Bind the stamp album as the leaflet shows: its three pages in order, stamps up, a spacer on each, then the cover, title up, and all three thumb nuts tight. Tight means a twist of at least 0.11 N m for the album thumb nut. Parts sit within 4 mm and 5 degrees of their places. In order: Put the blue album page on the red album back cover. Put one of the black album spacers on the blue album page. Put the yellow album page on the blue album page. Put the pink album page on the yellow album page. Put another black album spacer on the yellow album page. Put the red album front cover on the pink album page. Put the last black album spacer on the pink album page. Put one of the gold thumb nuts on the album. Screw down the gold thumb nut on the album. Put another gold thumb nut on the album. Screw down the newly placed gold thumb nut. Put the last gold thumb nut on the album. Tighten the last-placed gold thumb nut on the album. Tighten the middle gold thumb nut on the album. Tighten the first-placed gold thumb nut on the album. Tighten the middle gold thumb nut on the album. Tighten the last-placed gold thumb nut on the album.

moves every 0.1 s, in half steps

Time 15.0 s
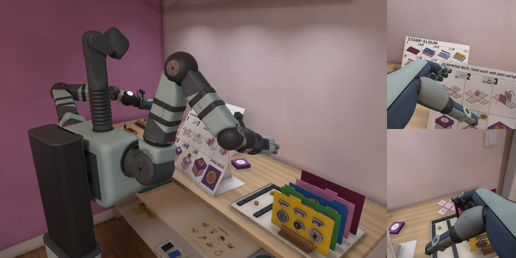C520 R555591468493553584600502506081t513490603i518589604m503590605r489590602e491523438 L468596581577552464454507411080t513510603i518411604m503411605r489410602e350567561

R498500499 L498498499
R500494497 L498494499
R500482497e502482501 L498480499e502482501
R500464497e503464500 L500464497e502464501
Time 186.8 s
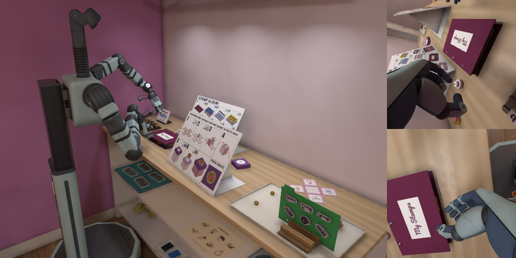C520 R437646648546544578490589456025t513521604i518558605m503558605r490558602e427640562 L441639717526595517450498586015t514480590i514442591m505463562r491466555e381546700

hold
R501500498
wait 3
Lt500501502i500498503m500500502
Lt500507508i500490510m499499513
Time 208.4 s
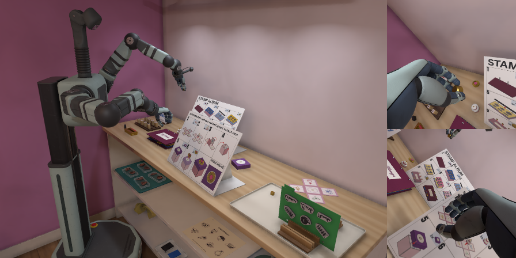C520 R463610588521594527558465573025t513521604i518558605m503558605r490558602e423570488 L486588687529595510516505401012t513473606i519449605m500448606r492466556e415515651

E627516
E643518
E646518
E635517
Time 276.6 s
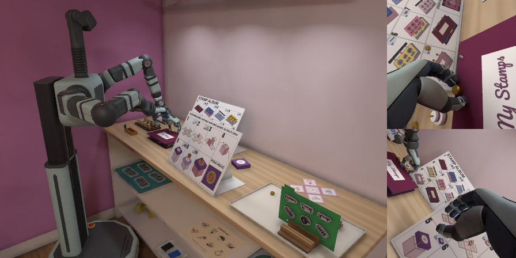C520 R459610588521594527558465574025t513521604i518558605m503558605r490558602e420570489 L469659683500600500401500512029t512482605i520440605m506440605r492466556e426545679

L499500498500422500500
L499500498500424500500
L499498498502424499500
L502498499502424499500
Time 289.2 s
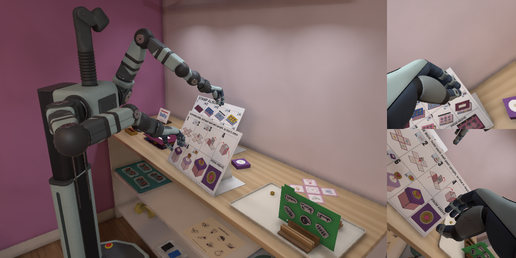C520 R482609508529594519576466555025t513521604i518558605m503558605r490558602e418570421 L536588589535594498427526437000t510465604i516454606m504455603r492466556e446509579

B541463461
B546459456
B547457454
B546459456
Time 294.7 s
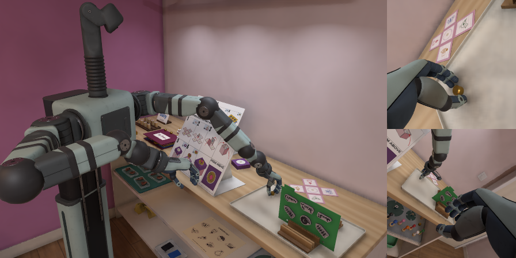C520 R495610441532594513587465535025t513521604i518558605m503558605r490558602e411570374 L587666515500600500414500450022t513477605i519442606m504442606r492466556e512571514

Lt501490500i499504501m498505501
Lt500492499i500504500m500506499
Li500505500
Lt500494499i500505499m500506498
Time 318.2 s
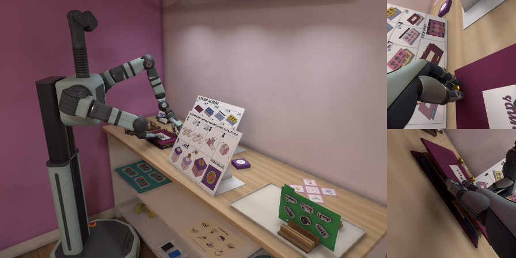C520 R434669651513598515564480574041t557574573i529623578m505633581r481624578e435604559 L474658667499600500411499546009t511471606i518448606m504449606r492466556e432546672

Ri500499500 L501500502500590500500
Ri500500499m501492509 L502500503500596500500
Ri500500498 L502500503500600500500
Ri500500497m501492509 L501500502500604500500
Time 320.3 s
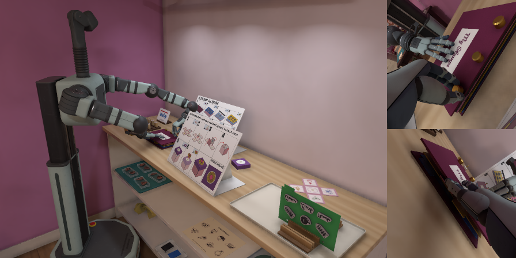C520 R434669651513598515564480574041t558574573i529623578m505632581r481624578e435603559 L475658667500600500592500538013t511472606i518447607m504447606r492466556e436587672

Rm501491511 L496498498500482500500i500499500m500499500
L494498499500454500500t500501500i499498500m500498500
L494498499500430500500t500505499i499495499m500495499
L494500499500416500500t502510499i500494499m501492499
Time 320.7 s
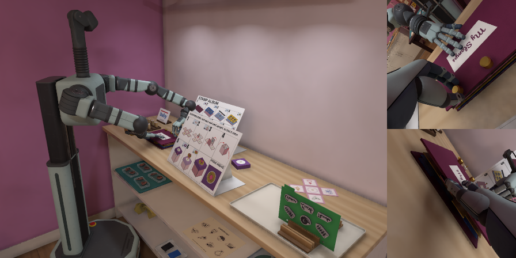C520 R434669651513598515564480574041t557574573i529623578m505632582r481624578e435603559 L474658667500600501572500569019t510475605i517444606m504443606r492466556e435584677

Rm501491510 L498500497500410500500i502493499m501491499
L498498494498410501500t502505500i502496500m501495500e501432512
L498498494498408501500t501501500i502500500m501499500
Rm501492508 L499498498499402498500m501502500
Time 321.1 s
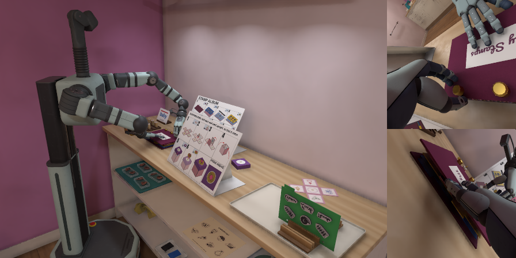C520 R434669651514598516564479574041t557573573i529622578m505631583r481624579e435603559 L474658667499600500514500599031t513482605i520439606m505437605r492466556e435570679

Rm501493508 L497500500500396497500
Rm501493507 L497500500502396499500m500502500
Rm501493507 L498500497500398500500
Rt499502499m501494506 L499500496500400500500
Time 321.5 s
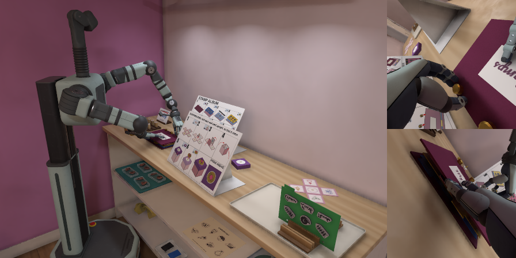C520 R434669651514598516564479574041t558573573i529622578m505631583r481624579e435603559 L474658667499600500442499581029t513482605i520440606m505440605r492466556e433554676

Rm501494505 L499500496502402499500
Rm501495504 L499498498502408499500
Rt498502499 L499498498502412499500
Rt499501499 L500498497502416499500
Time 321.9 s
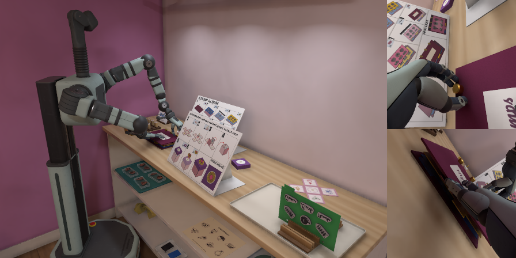C520 R434669651513598515564480574041t558574572i529623577m505632580r481625578e435603559 L474658667499600501404499528029t513482605i520440606m505440605r492466556e432545671

Rt499500499m500493508 L500498497500420497500
Rm500492509 L500500497500424500500
Rt498501500m500492510 L500498497500424500500
L502498499502422499500
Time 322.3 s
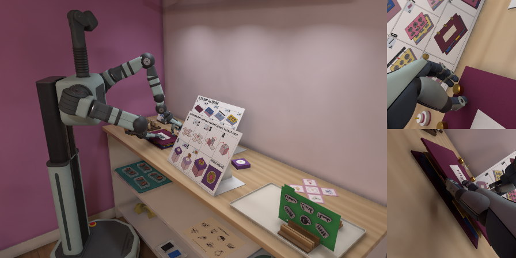C520 R434669651513598515564480574042t558573572i529623577m505632581r481625578e435603559 L475658667499600500404499473029t513482605i520440606m505440605r492466556e433542661

Rt497501500 L499498498502420499500
Rt498501500m501493509 L499500498500416500500
Ri500499502 L500500500500412500500
Rt498502499 L500500500500408500500
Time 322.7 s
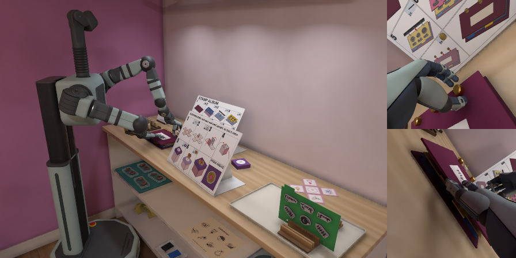C520 R434669651513598515564480574042t557573572i529623578m505633581r481625578e435603559 L475658667500600500437500423029t513482605i520440606m505440605r492466556e435545650

L500498500502404499500
Rm500492510 L500500500500400500500
Rt497502500 L500500500500400500500
Ri499499502r500499501 L498500501500404500500
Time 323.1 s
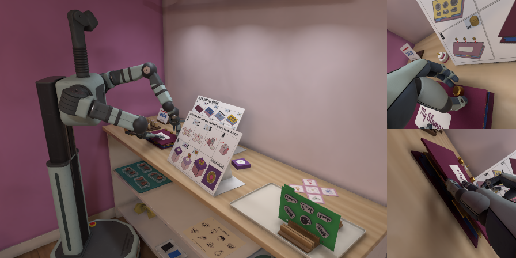C520 R434669651513598515564480574041t557574572i529623578m505633581r481625578e435603559 L475658667500600500503500400029t513482605i520440606m505440605r492466556e437553645

Rt497502500 L497500500500414500500
L497500500500424500500
Rt498502500 L497500500498444501500
L497500500498472501500
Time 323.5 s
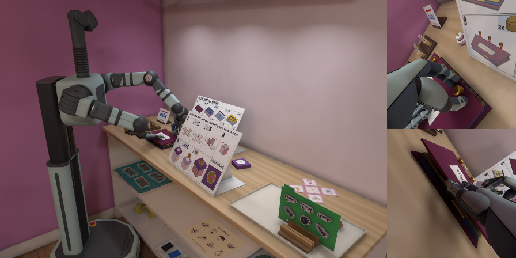C520 R434669651513598515564480574041t557574573i528623578m504632581r481624578e435603559 L475658667500600500550500413029t513482605i520440606m505440605r492466556e439564644

Rt499501500i500499501m501491510
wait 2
Rt499501499
Ri500499501
hold
L498498501
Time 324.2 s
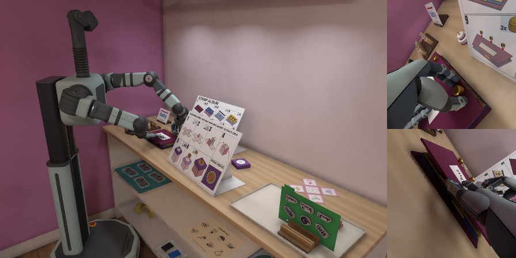C520 R434669651513598515564480574041t558574573i529623578m505632582r481624579e435603559 L475658667500600500550500413029t513482605i520440606m505440605r492466556e439565644

hold
Rr500501500
hold
Lt500495500i497504500m498505500
Ri500499502 Lt500490500i498504500m498504501
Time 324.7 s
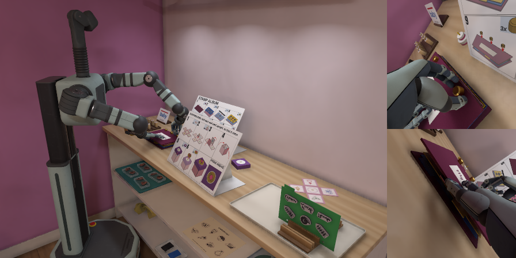C520 R434669651513598515564480574041t558574573i529623578m505632582r481624579e435603559 L475658667500600500550500413025t513479605i519442606m504442605r492466556e439565644

Rm501491510 Lt500490500i499504500m498504501
Rt499501500 Lt501490499i500504500m500505500
Lt501488498i500504500m500506499
Ri500499501 Lt501486497i500504500m500506499
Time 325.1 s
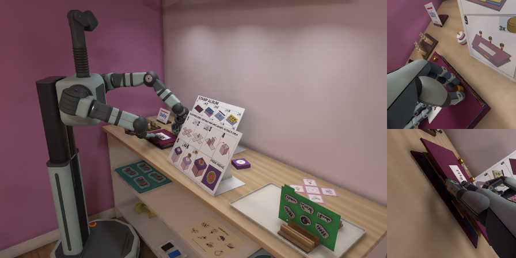C520 R434669651513598515564480574041t558574573i529622579m505632582r481624579e435603559 L475658667500600500550500413012t513472605i518447606m503448606r492466556e439565644

Rm500491510 Lt501485497i499505500
Lt500483495m500506499
Ri500500499r499500499 Li499505499m501506499
Rr499500498 Lt499483494i499507498m501507498
Rm499491510r499500498 Lt498483494m501508496
Ri500501498r499501497 Lm501509496
Rm499492510r499501496 Lt498482494
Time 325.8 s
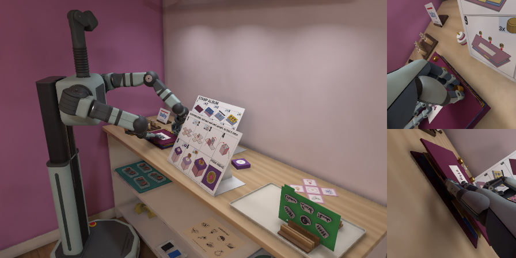C520 R434669651513598515564480574041t558574573i529622579m505632582r481623580e435603559 L475658667500600500550500413010t512471606i517448606m503449606r492466556e439565644

Ri500502497r500502496 L495500504501502502500
Rt499501499r500502495 L495500504501524502500
Rr500503494 L497500502502552499500
Rt499501499i500501497r499502494 L494500502502574499500
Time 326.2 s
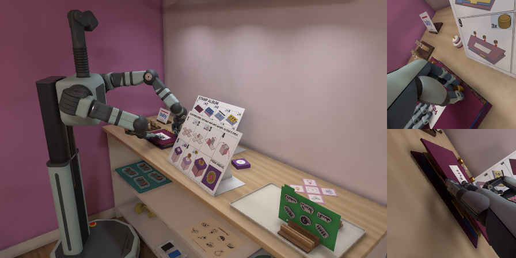C520 R434669651513598515564480574041t558574573i529623578m505632582r481624578e435603559 L475658667500600500534501406010t511472606i517448606m504450606r492466556e439561644

Ri500501497r500501499 L494500502500588500500
Ri500501497r500499502 L496500501500596500500
Ri500501496 L496500501500598500500
Ri500502496 L494500502501596502500
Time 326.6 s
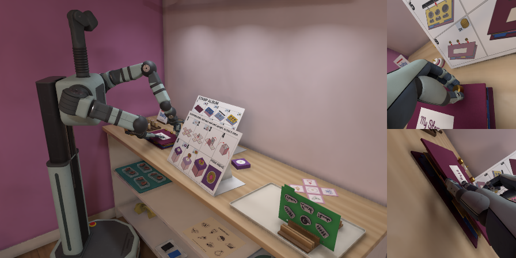C520 R434669651513598515564480574041t557574572i529623578m505632582r480625578e435603559 L475658666500600500469500405010t511472606i517448606m504450606r492466556e436550646

Ri501502495 L495502504501592502500
Ri501502494 L495502504500586500500
Ri500501498m500491509 L495500504500580500500
Ri500499501m500491509 L495500504500574500500
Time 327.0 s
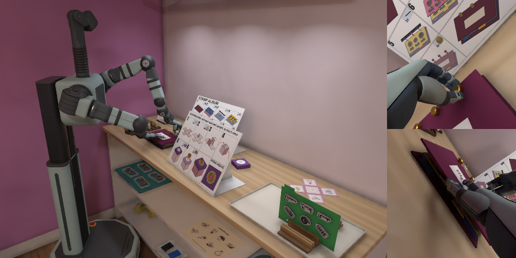C520 R434669651513598515564480574041t557574572i529624575m505632582r480624578e435603559 L475658666500600500419500441010t511471606i517448606m504450606r492466556e434544652

Rt499500500i500499503m500491509 L497500502500570500500
Rm500492508 L497502502500566500500
Rm500493506 L497500502500564500500
Rt499501500m500494505 L497500502500564500500
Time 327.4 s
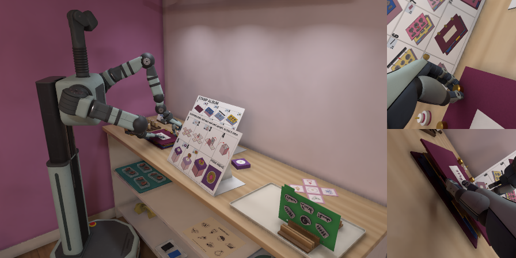C520 R434669651514598515564480574041t557573572i529623578m505632582r480624578e435603559 L474658666500600501401500485010t511471606i517447606m504450606r492466556e432542663

L497502502500564500500
L497500502500568500500
Rm500492509 L497500502500572500500
Ri499499501m500491510 L498502504498576501500
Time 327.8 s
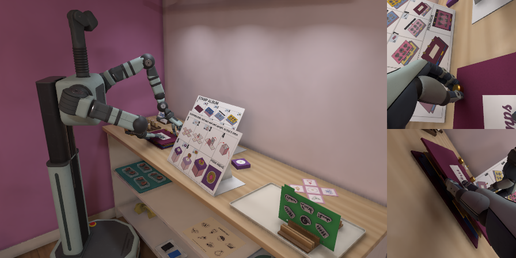C520 R434669651513598515564480574041t558574573i529623577m505632580r480625578e435603559 L474658667500600500405500532010t511471606i517447606m504450606r492466556e431544672

L500502503501582502500
Rm500491511 L500500503500590500500
Ri500499501 L500500503500596500500
Rt499501500 L500500503500600500500
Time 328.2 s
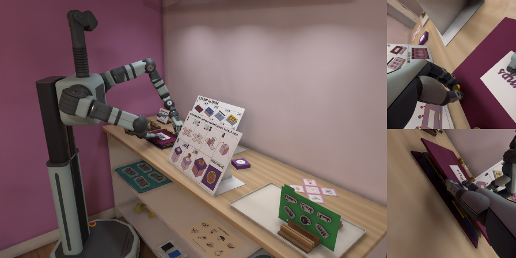C520 R434669651513598515564480574041t558574573i529623577m504632581r480625578e435603559 L474658667500600500442500582010t511470606i517447606m504450606r492466556e432552677

Ri500499502m501492510 L498500501500602500500
L500500500500604500500
L499500498500606500500
L499500498500604500500
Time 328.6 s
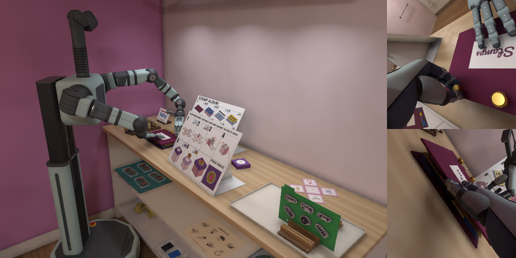C520 R434669651513598515564480574041t558574573i529623578m505632581r480625578e435603559 L474658667499600500514500599010t511471606i517447606m504449606r492466556e435568679

L498500501502600499500e492596513
L500498503502594499500
Rm500491510 L497496500501592502500t498494498
L497498500500582500500t499491496
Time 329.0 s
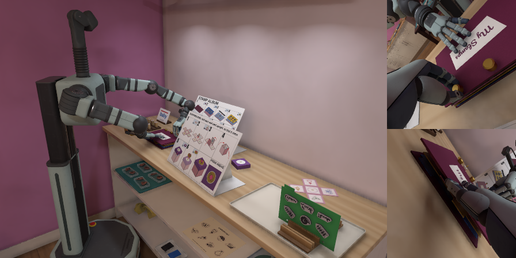C520 R434669651513598515564480574041t558574573i529623578m505632581r480625578e435603559 L475658668500600500575500567010t510470605i517446607m504449606r492466556e434584678

L496498498500570500500t499489496
L497496500500544500500t500486495
Rm500491511 L497496500501518502500t501482494m500508497
L497496500502504499500t502481493m500507497
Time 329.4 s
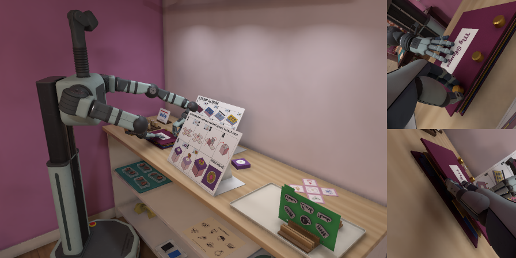C520 R434669651513598515564480574041t558574573i529623578m505632581r480625578e435603559 L475658667499600500593501538010t510471605i517448606m504449606r492466556e435588672

Ri500498501
hold
Lt500495499i500506499m500506498
Lt500498499i500502499m500503499
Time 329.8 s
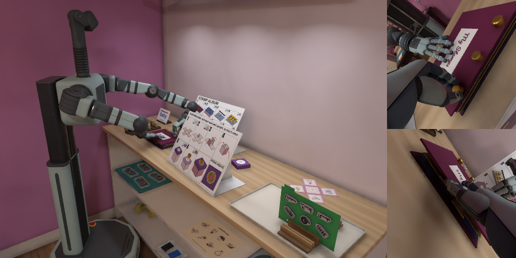C520 R434669651513598515564480574040t558574573i529622578m505632582r480625578e435603559 L475658667500600500593500537010t510471605i517447607m503449606r492466556e436587672

Rt500501500i500498502 L497498500500498500500t500500499i500500499m501500500
L497498500t500499500i500499500m500499500
Ri499499503m500491510 Lt500499500i500499500m500499500
L496498498500480500500t500501500i499499500m500499500
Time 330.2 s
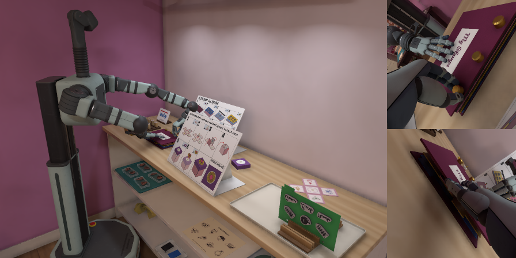C520 R434669651513598515564480574040t558574573i529622579m505632582r480625578e435603559 L475658668500600500592500538014t510473605i517446606m503447607r492466556e435587673

Rt498501499i500499502m500491509 L496498498500452500500t500502500i499498500m500498500
Rt498502499i500500501 L497498500500428500500t501506499i500495500m500495499
Rt500500499 L497500500500414500500t502508499i502493499m501493498
L498500497500406500500m501494499
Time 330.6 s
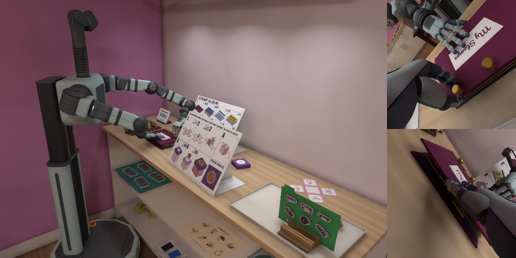C520 R434669651513598515564480574040t558574573i529622579m505632582r480625578e435603559 L475658668500600500565500576023t510478605i517441606m504443606r492466556e434582679

Rt499500500i500499500 L497500492500404500500t502504500i502498500m501497500
L497498492500400500500i502500500
Ri500500499m500492510 L498496497499396498500i501501500m501500500
Rt499501500i500501498 L497498500500396497500
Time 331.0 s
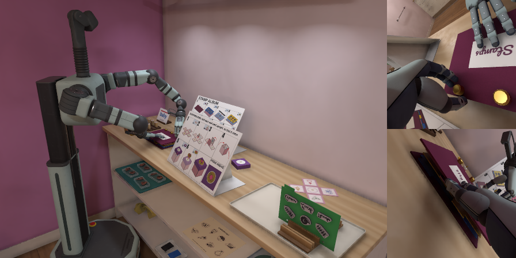C520 R434669651513598515564480574041t558573573i529622579m505632582r480625578e435603559 L475658667499600500498500600030t512482605i519439606m505440606r492466556e435565677

L497500500500396500500
Ri500501498 L499500498500398500500
Ri500501497 L499500496500400500500
L499500496502404499500
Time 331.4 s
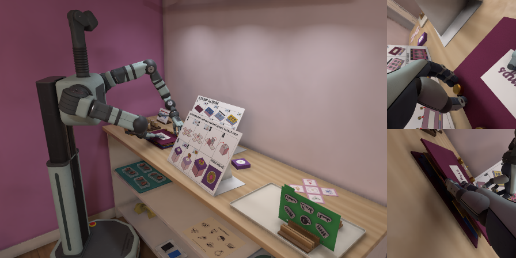C520 R434669651513598515564480574041t558574573i529622579m505632582r480625578e435603559 L475658667499600500430499572029t512482605i519440606m505440606r492466556e433551674

Ri500501497m500491510 L499498498502410499500
Ri500501497 L499498498502414499500e497470472
Ri501501496 L500498497502418499500
Rt500501500i501502496 L500498497502422499500
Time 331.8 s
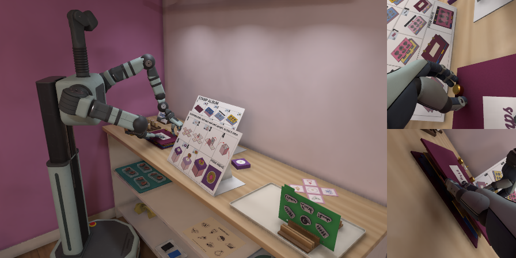C520 R434669651513598515564480574041t558574573i529623578m505632582r480625578e435603559 L475658667499600500401499516029t512482605i519440606m505440606r492466556e432543668

Ri501502495 L500500497500424500500
Ri500502494 L500498497500424500500
Rt499501499i500502495 L499498498502422499500
Rt499500500i500499501 L499498498502420499500
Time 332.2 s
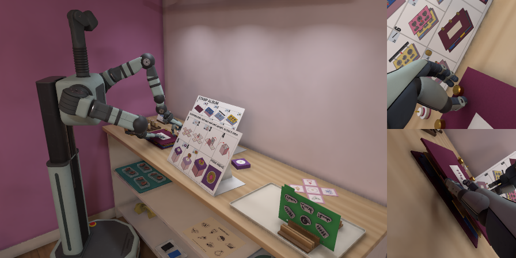C520 R434669651513598515564480574042t558574573i529624574m505632581r480625578e435603559 L475658667499600500407499462029t512482605i519440606m505440606r492466556e433542656

Rt498501500i500499504 L502500499502416499500
Rt499500500 L502500499500410500500
Rm500490511 L500500500500404500500
L500500500500402500500
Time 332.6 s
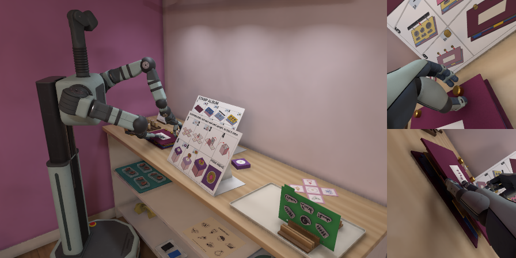C520 R434669651513598515564480574041t558573573i529623578m505632582r480625578e435603559 L475658667500600500448500414029t512482605i519440606m505440606r492466556e435547647

L500500500500400500500
L497500500500402500500
L497500500501406502500
L497498500501416502500
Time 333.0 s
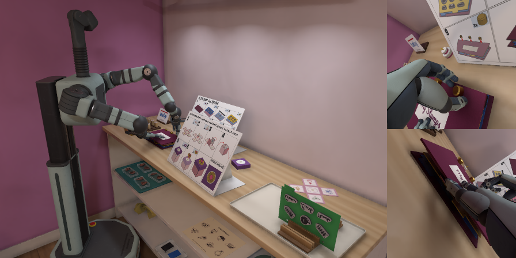C520 R434669651513598515564480574041t558573573i529623578m505632582r480625578e435603559 L475658667500600500516500401029t512482605i519440606m505440606r492466556e438557644

Rt499501500 L499498498500428500500
L497500500500454500500
L497500500500480500500
hold
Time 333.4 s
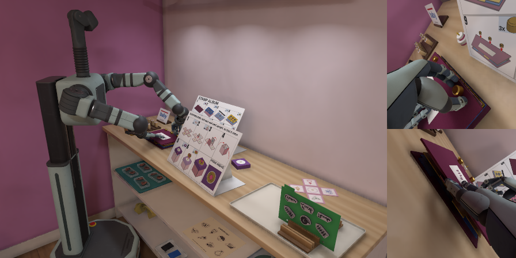C520 R434669651513598515564480574041t558573573i529623578m505632582r480625578e435603559 L475658667500600501550501414029t512482605i519440606m505440606r492466556e439565643

Ri499500499
Rt499501499i499499499 Lt501497500i499501500m498502500
Ri499500499 Lt501491501i499504501m498504501
Ri500501497 Lt501491501m498504501
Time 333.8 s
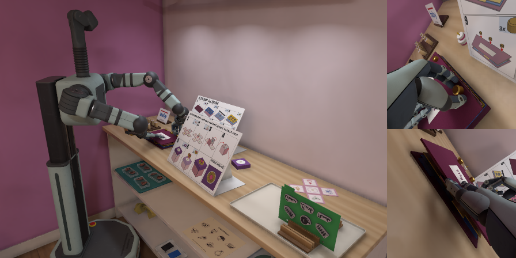C520 R434669651513598515564480574041t558573573i528622579m505632582r480625578e435603559 L475658667500600501550501413022t513477605i519442606m504442606r492466556e439565643

Ri500501496m500491511 Lt501490500i499504501m499505501
Ri500502495 Lt501490499i499506500m500506500
Rt499502500i500501497 Lt501488497i499507499m500507499
Ri500500501 Lt501484496i500506499
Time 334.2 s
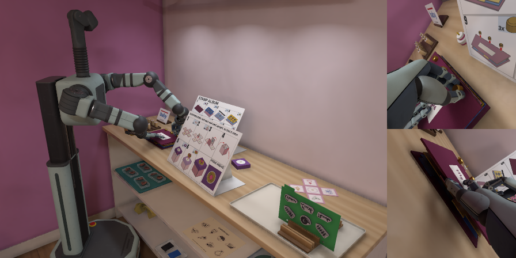C520 R434669651513598515564480574041t558574573i529624575m505632582r480625578e435603559 L476658667500600500550501413011t514471605i518447607m503448607r492466556e439565643

Rt499501500i500498504 Lt500483495i500507498m500506497
Ri500499503m499490511 Lt499483495i500507498m501506497
Rt500499500
Rt499500500 Lt497484495
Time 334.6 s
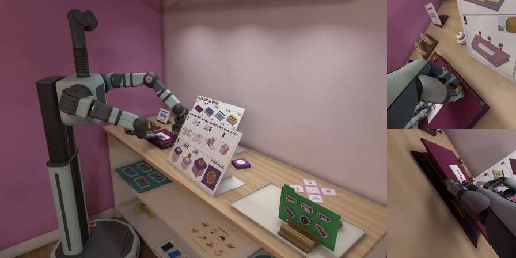C520 R434669651513598515564480574041t558574573i529623577m505632582r480625578e435603559 L476658667500600500550501413009t514470606i518448606m504448606r492466556e439565643

Rt499501500 Lt496485495
Lt496486495
hold
Rt498501500 L496498501500520500500
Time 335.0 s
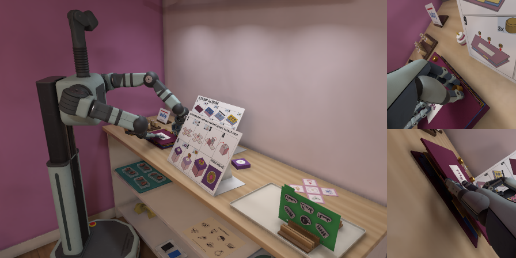C520 R434669651513598515564480574041t558574573i529623578m505632582r480625578e435603559 L476658667500600501549501413010t511470606i518448606m504447606r492466556e439565643

Rt499500500 L496498501500546500500
L494498499500570500500
L494498499500586500500
L494498499500594500500
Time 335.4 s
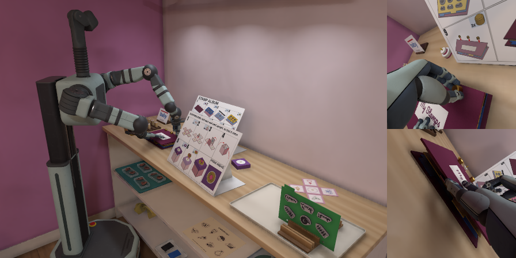C520 R434669651513598515564480574042t558573573i529623578m505632582r480625578e435603559 L475658666500600500498500400010t511470606i518448606m504447606r492466556e438556645

L493500500500598500500
L493500500500596500500
L494500502501592502500
L494500502501586502500
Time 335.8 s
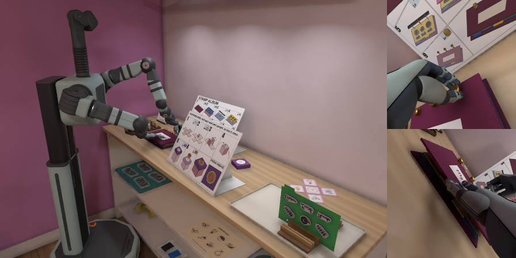C520 R434669651513598515564480574042t558573573i529623578m505632582r480625578e435603559 L475658666499600501436500423010t511470606i518448606m504447606r492466556e435547648

Rt499501499m499489512 L494500502500582500500
L495500504500576500500
L495500504500570500500e491486544
Rt499501500 L495500504500566500500
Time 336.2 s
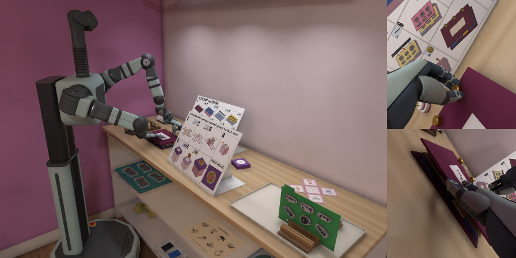C520 R434669651513598515564480574041t558574572i529623578m504632582r480625578e435603559 L474658666499600501406500466010t511470606i518448606m504447606r492466556e433542656

L497500502500564500500
L497500502500564500500
L498500504500564500500
L498500504500566500500
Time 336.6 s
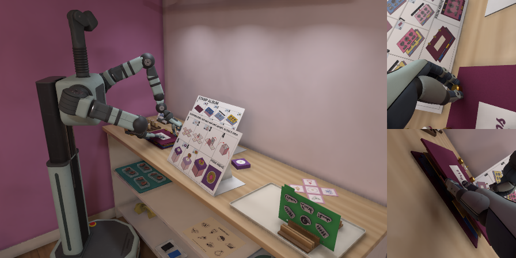C520 R434669651513598515564480574041t558574573i529623578m504632582r480625578e435603559 L474658666499600501401499511010t511470606i518448606m504447606r492466556e432542666

L498500504500570500500
L498500504498576501500
L500500503498582501500
L500500503500588500500
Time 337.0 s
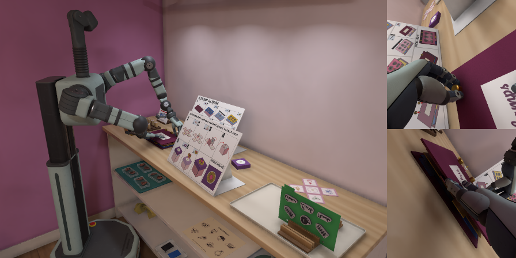C520 R434669651513598515564480574041t558574573i529623578m504632582r480625578e435603559 L474658667499600500421499562010t511470606i518448606m504447606r492466556e432547673

Rm500489512 L500498503499594498500
L502498503499600498500
L502498503500604500500
Rm501489512 L501498502500604500500
